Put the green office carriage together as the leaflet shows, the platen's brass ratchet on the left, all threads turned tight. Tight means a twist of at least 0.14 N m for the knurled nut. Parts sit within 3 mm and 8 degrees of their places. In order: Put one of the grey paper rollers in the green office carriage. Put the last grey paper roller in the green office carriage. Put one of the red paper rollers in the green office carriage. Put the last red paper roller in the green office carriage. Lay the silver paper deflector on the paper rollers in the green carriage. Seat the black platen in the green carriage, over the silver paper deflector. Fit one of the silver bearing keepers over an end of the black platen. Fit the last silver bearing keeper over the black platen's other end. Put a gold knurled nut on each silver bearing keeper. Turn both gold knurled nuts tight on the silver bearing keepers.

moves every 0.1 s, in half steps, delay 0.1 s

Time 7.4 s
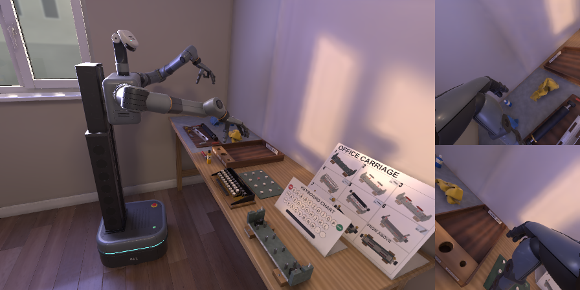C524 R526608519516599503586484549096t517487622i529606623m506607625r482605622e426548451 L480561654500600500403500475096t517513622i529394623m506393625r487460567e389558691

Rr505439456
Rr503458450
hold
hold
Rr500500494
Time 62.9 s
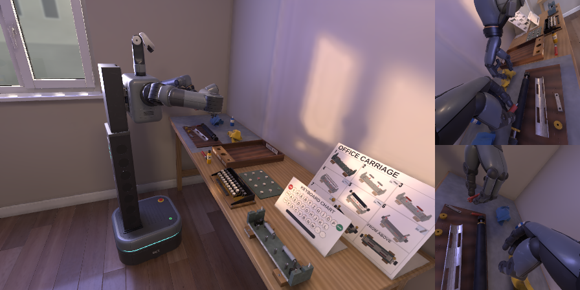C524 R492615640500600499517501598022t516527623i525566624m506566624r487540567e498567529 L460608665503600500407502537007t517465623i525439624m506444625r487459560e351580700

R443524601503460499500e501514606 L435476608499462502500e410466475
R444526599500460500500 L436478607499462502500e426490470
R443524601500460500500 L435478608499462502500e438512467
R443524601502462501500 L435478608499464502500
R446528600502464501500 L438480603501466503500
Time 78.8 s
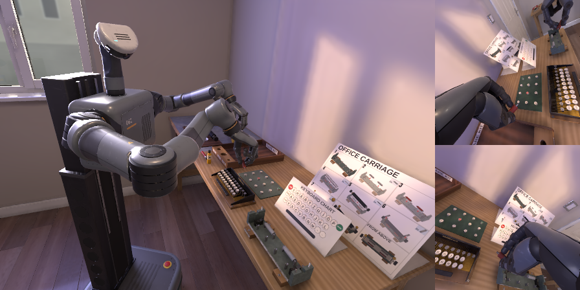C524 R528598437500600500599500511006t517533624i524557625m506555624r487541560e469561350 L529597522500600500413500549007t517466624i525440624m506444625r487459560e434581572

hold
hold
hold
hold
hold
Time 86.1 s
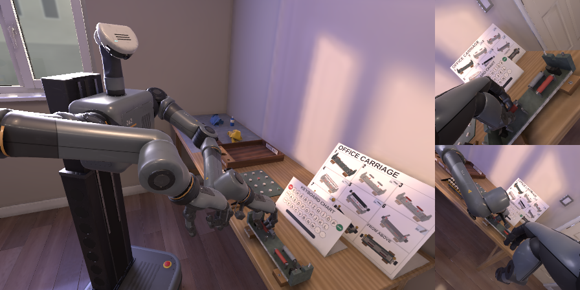C524 R497598351499600500588500548050t517514624i527580625m506580624r487540567e390532329 L545638394513599509403515483007t517466624i525440624m506445625r487459560e489592473

L498506499502500501500
L498510499504500502500
L499510497504500500500
L499510497504500500500
L498510499
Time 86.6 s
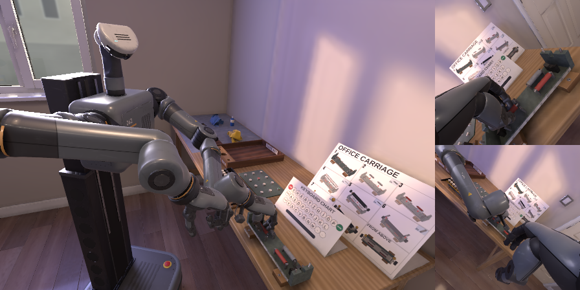C524 R497598351499600500588500548050t517514624i527580625m506580624r487540567e390532329 L544640393513598512402515484007t517466624i525440624m506445625r487459560e489592472

L499510502
L499512502
L502510501
L500510500
hold
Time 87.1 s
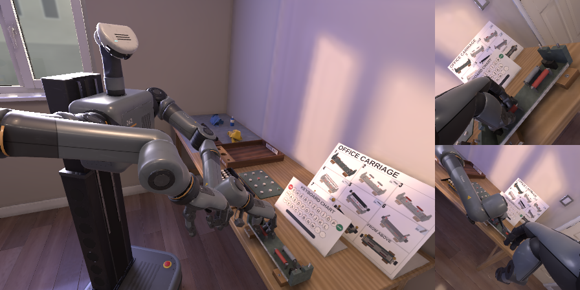C524 R497598351499600500588500548050t517514624i527580625m506580624r487540567e390532329 L544644393513598513402515484007t517466624i525440624m506445625r487459560e488593471

hold
L500502500
hold
hold
L500500500t500496499m500503498
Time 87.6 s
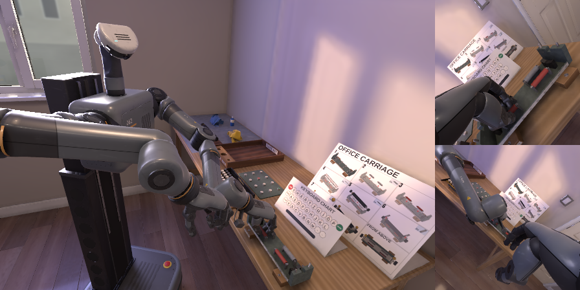C524 R497598351499600500588500548050t517514624i527580625m506580624r487540567e390532329 L544644393513598512402515484007t517466624i525440624m506445625r487459560e487594471

Lt500499499i500500499m500501499
L498500499t500501500i500499500m500499500
Lt500501500m500499500
L498498499t500502500i500498500m500498500
L498494499t500503500i500497500m500498500
L500482500t500504500i500496500m500496500
L501466503m500496500r500500501
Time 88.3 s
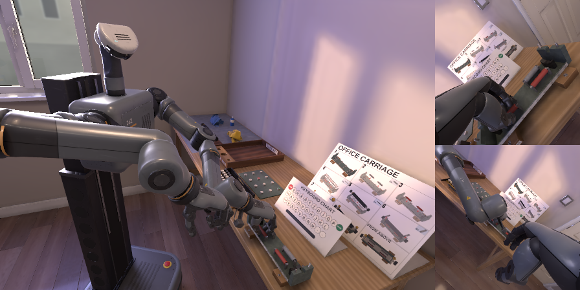C524 R497598351499600500588500548050t517514624i527580625m506580624r487540567e390532329 L544643393512598512402514484013t517469624i525437624m506442625r487459560e488593471

L498442504501500503500t500501500i500499501m500495500r500501504e516474508
L498422508501502503500i500501501r500501505
L495406520497508505500i500502500m500498499r500501505
L493402537494512508500t500502500i500499500m500497499e534474557
L491406554493518510500t500507500i501493500m500492500r500500502e534476575
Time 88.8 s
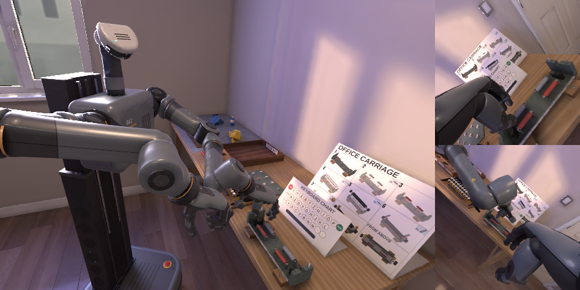C524 R497598351499600500588500548050t517514624i527580625m506580624r487540567e390532329 L543623396510599510401511488017t517470624i525436624m506437625r487460565e494586479

L488414564491522513500t500513499i501487500m500487500e526484582
L488422565491522513500t500513500i501487500m500487500r500500501
L487432558494520513500
L490452542495516511500t500505500
L496470527496510507500
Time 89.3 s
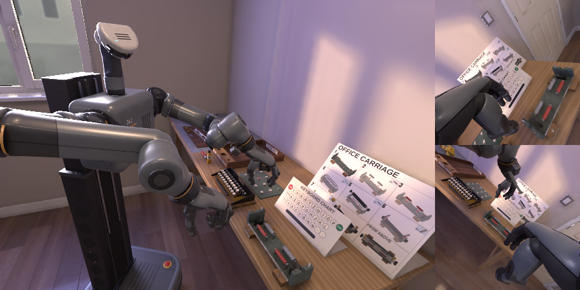C524 R497598351499600500588500548050t517514624i527580625m506580624r487540567e390532329 L540601412502600502400502506046t517484624i526422625m506422625r487460567e499584498

L498486513
L498496504
L500500500500500500500
L500500500
hold
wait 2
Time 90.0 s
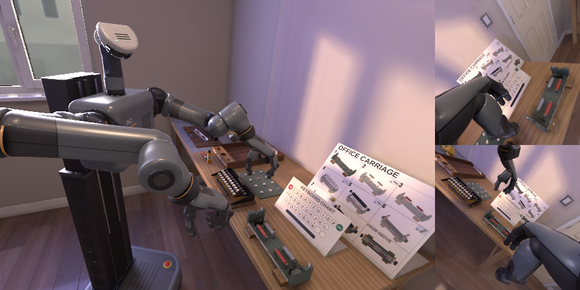C524 R497598351499600500588500548050t517514624i527580625m506580624r487540567e390532329 L539599415500600500400500509048t517486624i526421625m506421625r487460567e499584500

B494500507
B484500519
R496496503 B472499534
L492494507 B462498547
R494494508 B453497556
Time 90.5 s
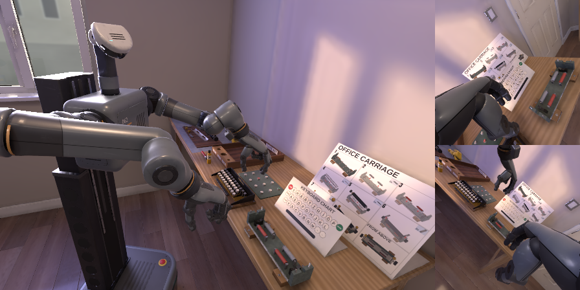C524 R495598361499600500583500556050t517514624i527580625m506580624r487540567e390532330 L531599429499600501400499500048t517486624i526421625m506421625r487460567e483584510

B445497563
B439496569
B437495573
L497498501 B435495575
B437495571
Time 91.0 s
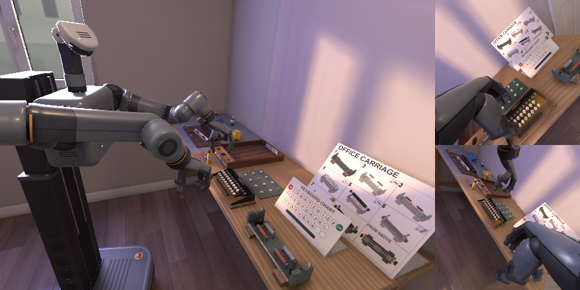C524 R481598393499600500565500576050t517514624i527580625m506580624r487540567e389532334 L498599468500600500403500474048t517486624i526421625m506421625r487460567e430584533

B440496567
B445496561
L503502495 B452497553
B461498543
B471498531
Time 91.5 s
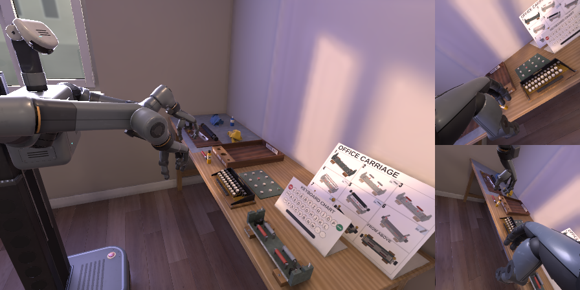C524 R463597415500600500546500589050t517514624i527580625m506580624r487540567e387532337 L463598491500600500412500453048t517486624i526421625m506421625r487460567e382584540

R505504498 L507502499 B481499520
B493499507
B505499506
L505504498 B517499518
L505504503 B528500536
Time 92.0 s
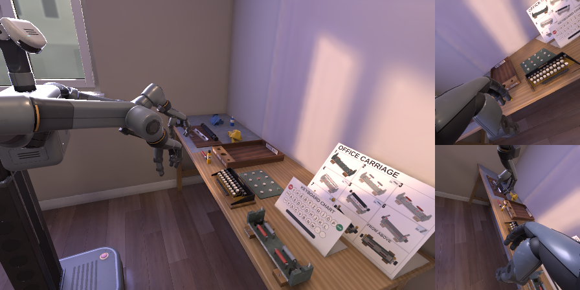C524 R462597419500600500543500590050t517514624i527580625m506580624r487540567e390532339 L459598495500600501414500449048t517486624i526421625m506421625r487460567e377584541

B537501552
R505500512 L504504513 B545502562
B554503568
B559504573
R501502503 L501502503 B562505576
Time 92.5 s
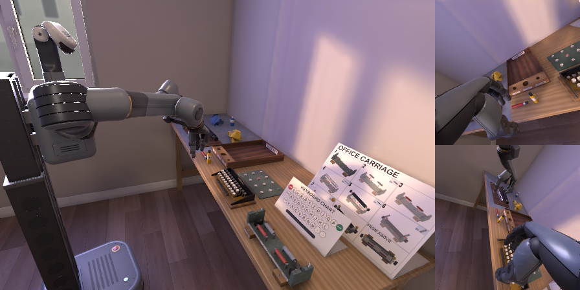C524 R487598464499600500522500598050t517514624i527580625m506580624r487540567e433532370 L467598538500600500427500431048t517486624i526421625m506421625r487460567e376584564

B564506578
B565506577
B562505572
B559505567
B553504560
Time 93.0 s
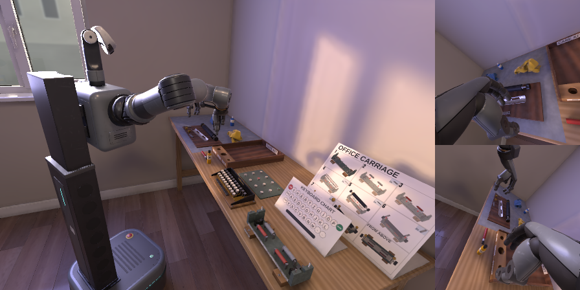C524 R503598529499600499493501600050t517514624i527580625m506580624r487540567e478532422 L463599594499600500450499414048t517486624i526421625m506421625r487460567e368584593

L497498496 B546504550
L497498496 B536503537
B525502525
R498496490 L498494490 B514502512
L502494487
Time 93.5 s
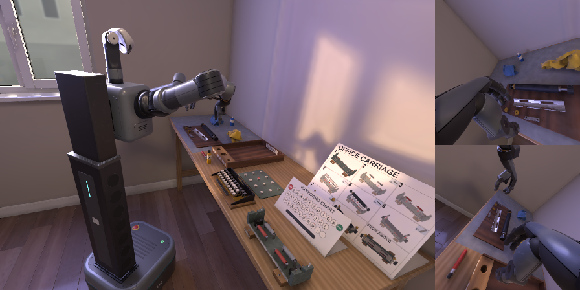C524 R504598563500600499480501598050t517514624i527580625m506580624r487540567e494532453 L456599622500600499462499408048t517486624i526421625m506421625r487460567e362584607

R501498489
hold
hold
hold
hold
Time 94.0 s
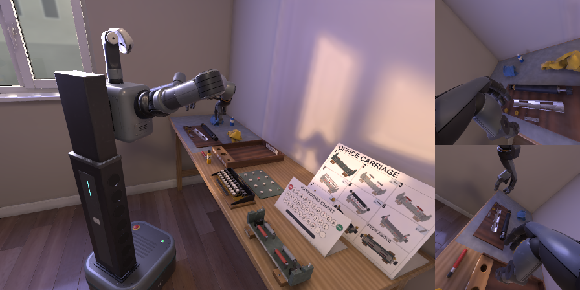C524 R505598561500600499480500598050t517514624i527580625m506580624r487540567e494532452 L456599620500600500462500408048t517486624i526421625m506421625r487460567e363584607

hold
hold
hold
hold
L511510510500508500500 B500500500
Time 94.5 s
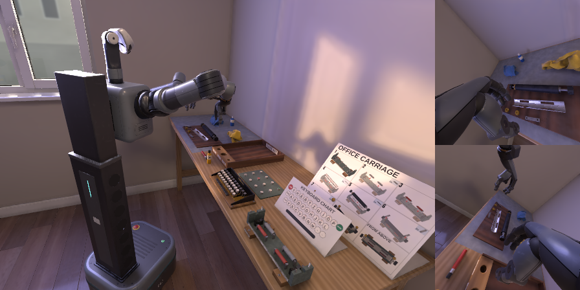C524 R504598561500600499480500598050t517514624i527580625m506580624r487540567e494532453 L456599620500600500462500408048t517486624i526421625m506421625r487460567e362584607

L525522521500518500500
L545538536500532500500
L562554551500544500500
L573564561499552497500
L577566565499556497500
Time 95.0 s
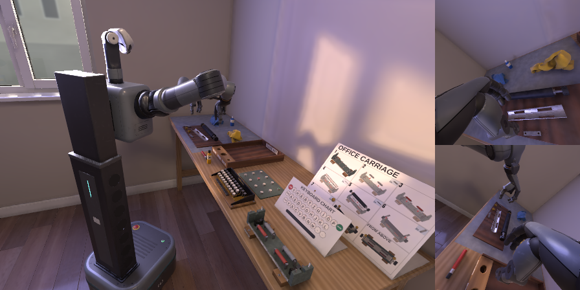C524 R504598561500600499480500598050t517514624i527580625m506580624r487540567e494532453 L469610631499600499434499425048t517486624i526421625m506421625r487460567e366584606

L578568563501556498500
L574570562502554496500e572472478
L558572549502542496500e570470472
L542572537502530496500e574478459
L525564521502518496500e559488462
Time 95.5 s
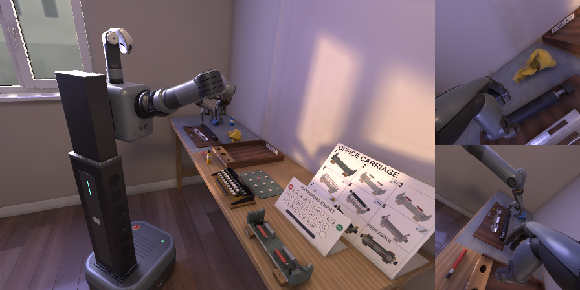C524 R505598561500600499480500598050t517514624i527580625m506580624r487540567e494532452 L486629644499600499409498458048t517486624i526421625m506421625r487460567e380578600

L509548509e529500477
L500530504
hold
hold
hold
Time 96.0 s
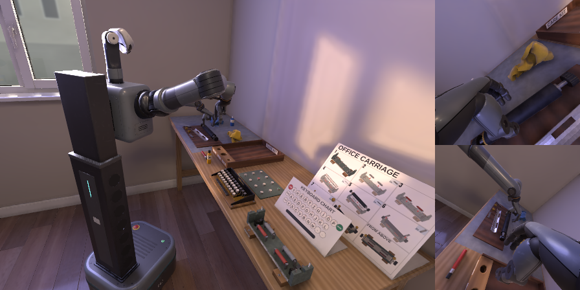C524 R504598561500600499480500598050t517514624i527580625m506580624r487540567e494532452 L488638646500600500407500463048t517486624i526421625m506421625r487460567e389578594

hold
L502512496500502500500
L504526496
L504536496
L502542492499502502500e547490454
L499528497500502500500e547482454
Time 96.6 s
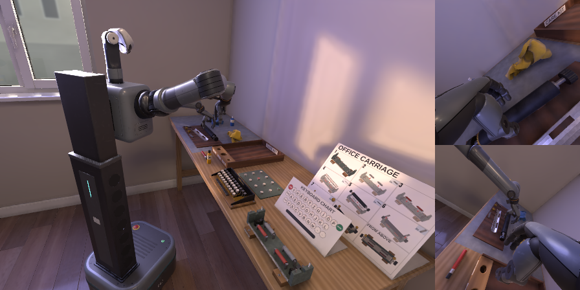C524 R504598561500600499480500598050t517514624i527580625m506580624r487540567e494532453 L489645645500600499407499464048t517486624i526421625m506421625r487460567e395578587

L502500505
hold
hold
hold
L500500500
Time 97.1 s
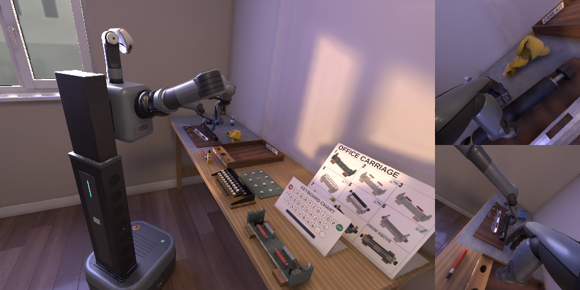C524 R504598561500600499480500598050t517514624i527580625m506580624r487540567e494532453 L489647645500600500407500464048t517486624i526421625m506421625r487460567e398576585

hold
hold
hold
L500498500e489500513
Le483502516
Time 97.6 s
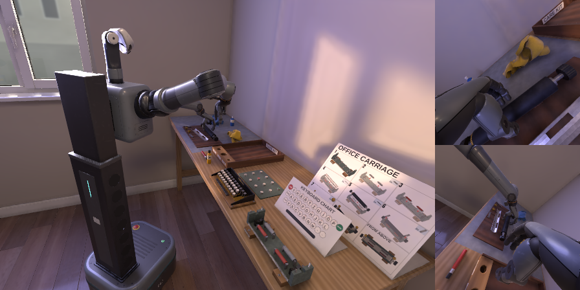C524 R504598561500600499480500598050t517514624i527580625m506580624r487540567e494532452 L489646645500600500407500464048t517486624i526421625m506421625r487460567e397576586

hold
L500490500e484496519
L500476500e472488533
L499468502
L500466500
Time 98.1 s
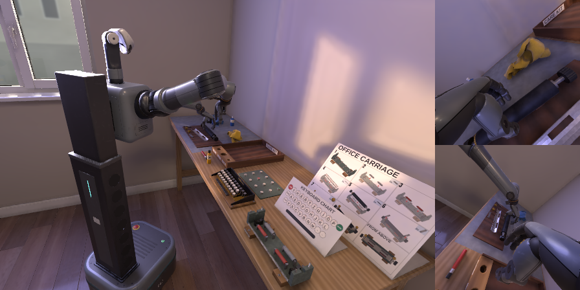C524 R504598561500600500480500598050t517514624i527580625m506580624r487540567e494532452 L489642645500600500407500464048t517486624i526421625m506421625r487460567e391574593

L500476500
L500488500
hold
hold
hold
hold
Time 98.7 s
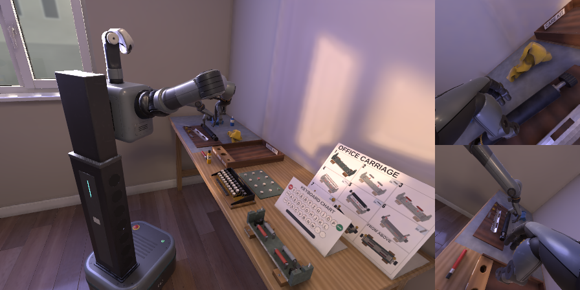C524 R504598561500600499480500598050t517514624i527580625m506580624r487540567e494532452 L489639645500600499407499464048t517486624i526421625m506421625r487460567e390573594

Le499488502
L500498500e499480502
Le503480499
L500498500e504480496
L500506500e506492492
